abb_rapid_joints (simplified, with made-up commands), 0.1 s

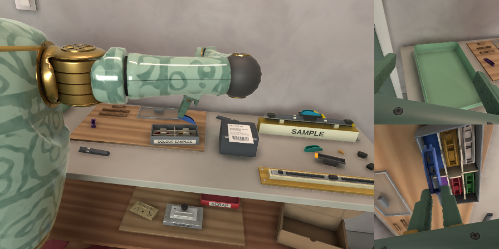R joints 99 90 -97 101 -97 85 73, 431 -458 99, 11 33 -94, -99 4 -10, 15. L joints 13 48 54 143 -119 108 -35, 387 337 334, 77 -48 -41, -55 -83 -6, 110. Torso joints 248. Base. Camera -412 -395 522, 87 -9 -49, -8 -100 4
T_ROB_R: MoveAbsJ [99.4,89.7,-97.0,100.6,-97.4,84.8,73.0], v10, fine, tool0;
T_ROB_R: g_MoveTo 14.6;
T_ROB_L: MoveAbsJ [13.3,48.3,53.7,142.8,-118.9,107.8,-35.1], v10, fine, tool0;
T_ROB_L: g_MoveTo 110.0;
Set_torso [247.8];
Set_base [0.0,0.0,0.0];

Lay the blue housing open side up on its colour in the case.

T_ROB_R: MoveAbsJ [98.0,90.8,-97.9,101.1,-94.9,79.3,73.8], v60, fine, tool0;
T_ROB_R: g_MoveTo 10.9;
Set_base [0.0,0.1,0.0];
